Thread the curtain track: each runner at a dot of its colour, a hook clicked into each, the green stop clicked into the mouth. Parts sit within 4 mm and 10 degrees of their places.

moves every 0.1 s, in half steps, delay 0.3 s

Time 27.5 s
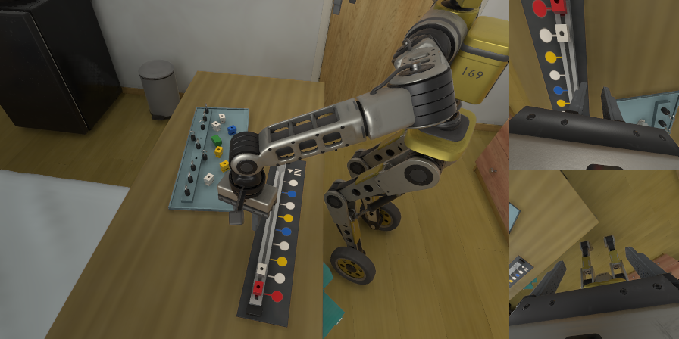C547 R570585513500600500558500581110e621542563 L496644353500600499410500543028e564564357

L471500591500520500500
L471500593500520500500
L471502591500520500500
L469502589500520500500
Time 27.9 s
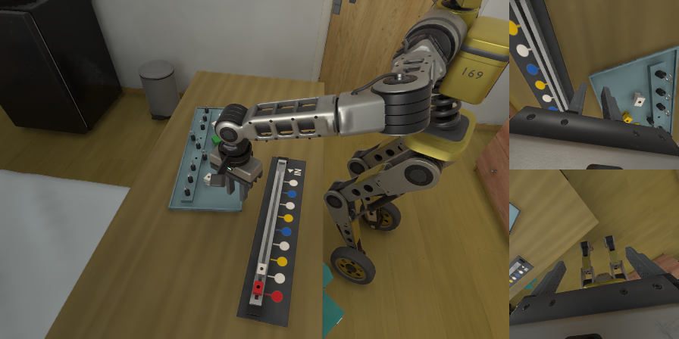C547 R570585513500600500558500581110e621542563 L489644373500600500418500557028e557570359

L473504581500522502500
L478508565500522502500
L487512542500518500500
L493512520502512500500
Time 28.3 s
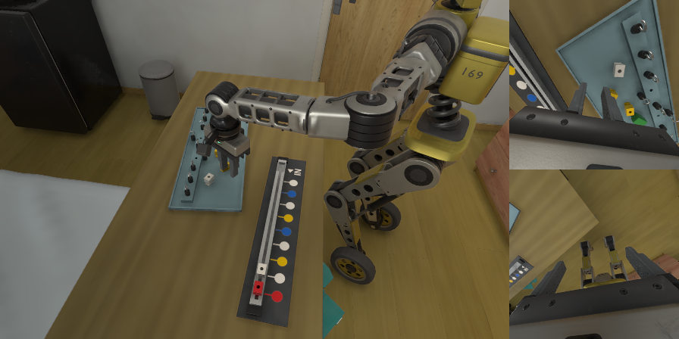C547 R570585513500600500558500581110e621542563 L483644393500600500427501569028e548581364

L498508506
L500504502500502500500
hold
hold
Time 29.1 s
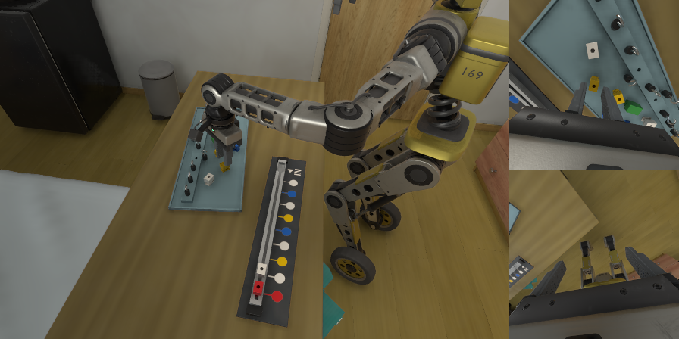C547 R570585513500600500558500581110e621543563 L480647404500600500438500579028e543589369

L500518500
L500512500
L500508500
hold
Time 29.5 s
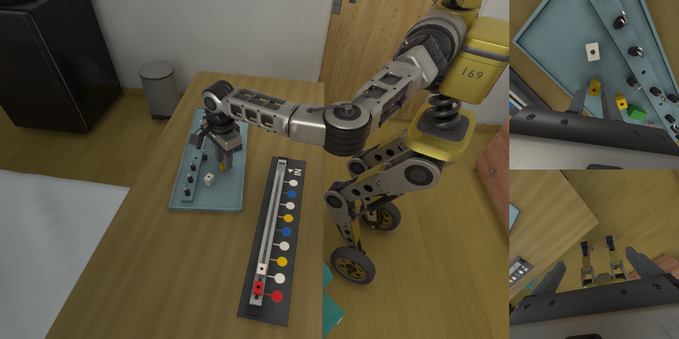C547 R570585513500600500558500581110e621543563 L480651403500600500439500579028e543589369

hold
L500500500500500500472
hold
hold
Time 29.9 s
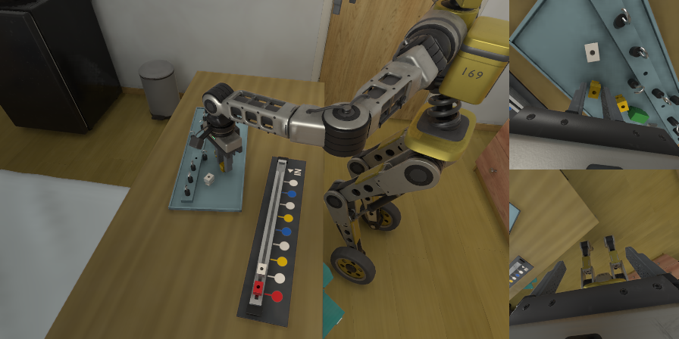C547 R570585513500600500558500581110e621543563 L480652403500600500439500579028e543590369

hold
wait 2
L500486500
L502474500500498500500
L510462500500490500500
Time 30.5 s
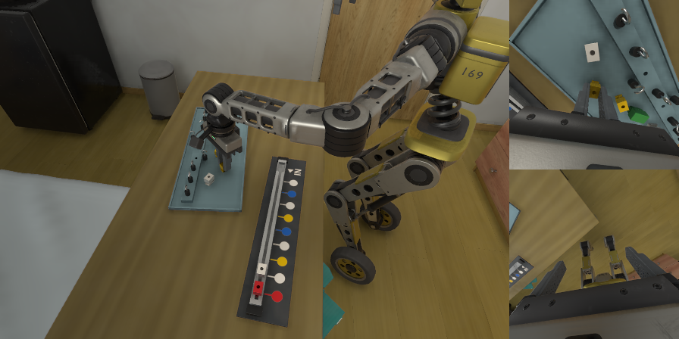C547 R570585513500600500558500581110e621543563 L480652403500600500439500579017e543590369

L522460501500484500500
L542472501500476500500
L562490502500470500500
L578498501502466498500
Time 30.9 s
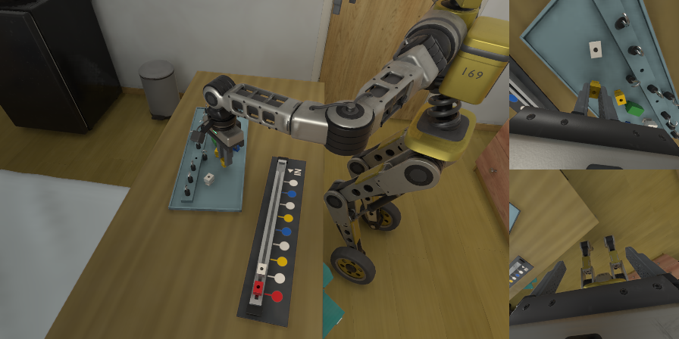C547 R570585513500600500558500581110e621543563 L481646403500600500435500576017e544588368

L586500501502466498500
L588500501500466500500e549440476
L588502501500466500500
L580502501502468500500
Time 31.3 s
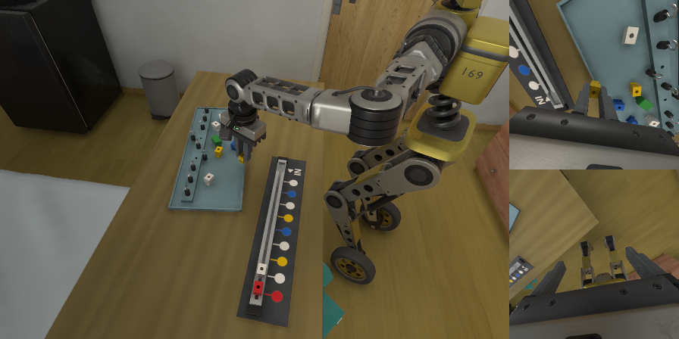C547 R570585513500600500558500581110e621543563 L495644404500600500419500559017e551577362

L570504500502468498500
L550508500500468498500
L530514501500470498500
L514514502500480500500
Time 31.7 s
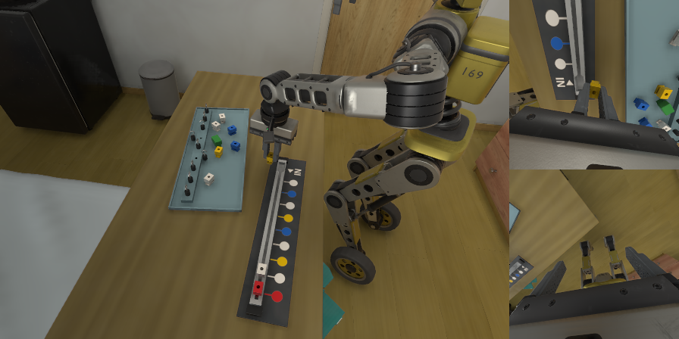C547 R570585513500600500558500581110e621542563 L514644404499600500407499537017e562564358

L504510500500490500500
L500506498500496500500
hold
hold
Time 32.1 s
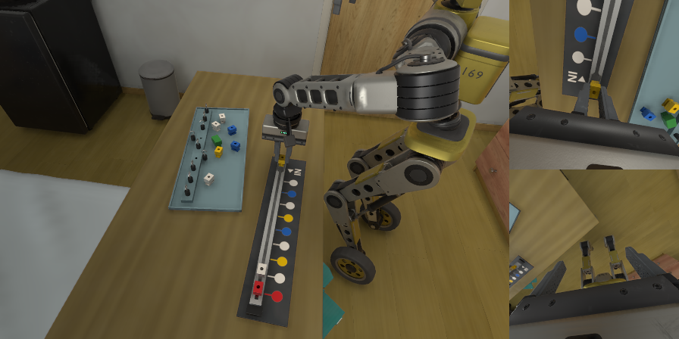C547 R570585513500600500558500581110e621542563 L520647404500600500402500520017e565561357

hold
L500508500
L500518502
L500520502
L500514500
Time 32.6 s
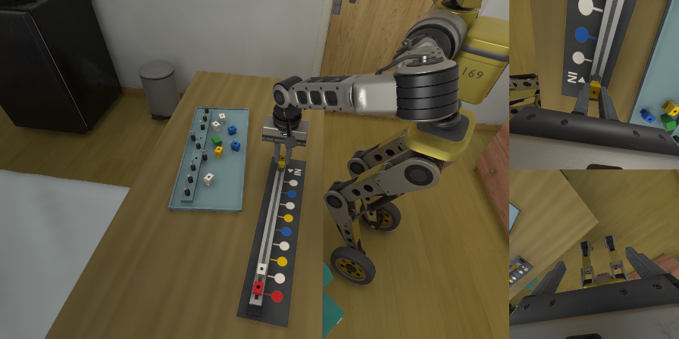C547 R570585513500600500558500581110e621542563 L520648404500600500402500519017e565561357

L500508500
L500506498
L498504490
L495500478
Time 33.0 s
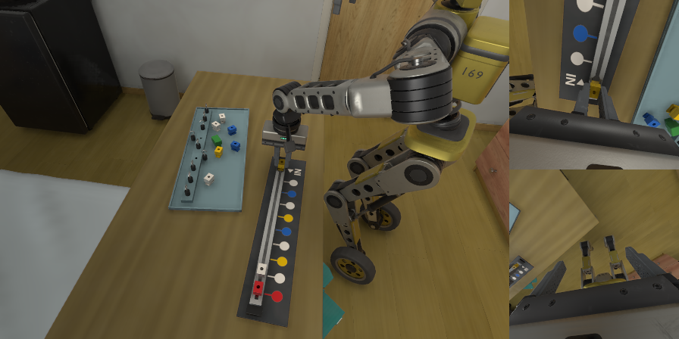C547 R570585513500600500558500581110e621542563 L520651404500600500402500519017e563562358

L493500458
L488500440
L486500424
L483500415
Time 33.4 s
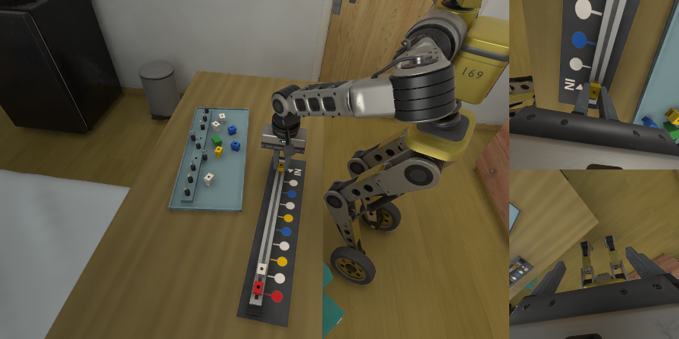C547 R570585513500600500558500581110e621542563 L519652401500600500402500519017e564561358

L483498413
L483498413
L483500411
L483500411
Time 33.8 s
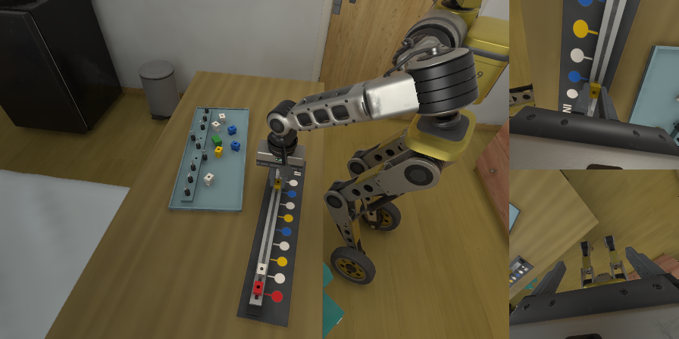C547 R570585513500600500558500581110e621542563 L516652384500600500402500519017e569557357

L483500411e508516492
L483500413
L483500413
L483500413
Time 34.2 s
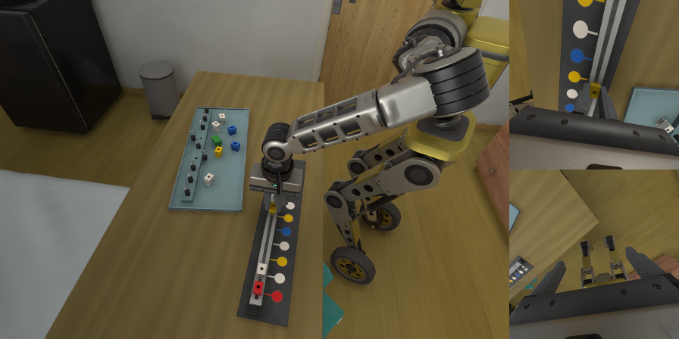C547 R570585513500600500558500581110e621542563 L512651364500600500402500519017e572557356

L485500420
L488500434
L490500452
L493500472
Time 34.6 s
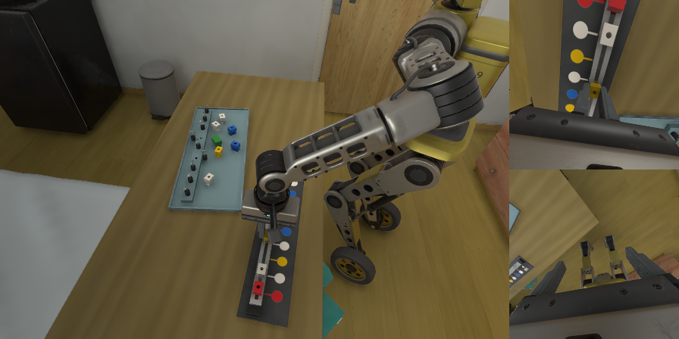C547 R570585513500600500558500581110e621543563 L508651345500600500402500519017e571561355

L498500486
hold
hold
hold
